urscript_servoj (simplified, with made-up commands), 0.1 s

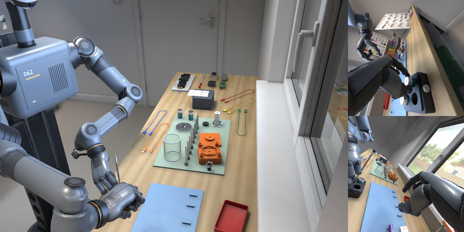R joints 64 35 -29 32 117 -86 -86, 694 -183 177, 4 49 -87, 8 86 50, 18, tips 17 23 123, 26 70 125, 6 44 75, -13 40 67. L joints 39 25 -76 105 -7 -67 40, 504 -87 61, 43 20 -88, -65 75 -15, 10, tips 17 -29 123, 25 -65 124, 6 -45 63, -14 -43 57. Torso joints 677. Base. Camera 1133 -595 797, -50 71 -49, 83 56 -3
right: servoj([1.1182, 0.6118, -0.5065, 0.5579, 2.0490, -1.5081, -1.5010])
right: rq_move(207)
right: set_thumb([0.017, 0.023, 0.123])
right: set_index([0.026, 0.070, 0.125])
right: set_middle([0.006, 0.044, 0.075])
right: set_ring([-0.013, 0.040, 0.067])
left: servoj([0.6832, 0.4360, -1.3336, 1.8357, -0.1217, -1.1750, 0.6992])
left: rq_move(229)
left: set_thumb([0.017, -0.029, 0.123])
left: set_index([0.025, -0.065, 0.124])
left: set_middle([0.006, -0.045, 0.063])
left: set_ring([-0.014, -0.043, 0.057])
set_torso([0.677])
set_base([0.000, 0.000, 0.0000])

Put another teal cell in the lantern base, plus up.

right: servoj([1.1171, 0.6125, -0.5067, 0.5601, 2.0494, -1.5075, -1.5002])
right: rq_move(208)
right: set_middle([0.006, 0.044, 0.076])
left: servoj([0.6775, 0.4334, -1.3379, 1.8227, -0.1312, -1.1633, 0.7046])
left: rq_move(255)
left: set_thumb([0.018, -0.038, 0.121])
left: set_index([0.024, -0.055, 0.121])
left: set_ring([-0.013, -0.043, 0.057])
set_base([0.000, 0.000, -0.0001])
